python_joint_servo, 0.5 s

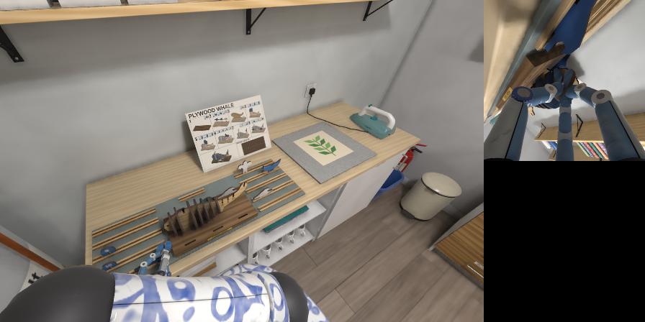R joints -75 40 0 137 -82 72 157, 359 198 96, 88 -36 -31, 40 21 89, 0, tips 0 -10 145, 4 7 144, -5 5 146. Torso joints 521. Base. Camera 12 110 731, 64 -36 -68, -50 -87 0
arm.servo_j([-1.311, 0.703, -0.004, 2.384, -1.424, 1.263, 2.733])
arm.gripper.move(0.000)
arm.move_thumb(0.000, -0.010, 0.145)
arm.move_index(0.004, 0.007, 0.144)
arm.move_middle(-0.005, 0.005, 0.146)
torso.move(0.521)
base.move(0.000, 0.000, 0.000)

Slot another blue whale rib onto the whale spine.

arm.servo_j([-1.099, 0.225, -0.063, 2.498, -1.669, 0.900, 2.019])
arm.gripper.move(0.039)
arm.move_thumb(0.000, 0.018, 0.125)
arm.move_index(-0.027, -0.016, 0.111)
arm.move_middle(0.029, -0.017, 0.109)
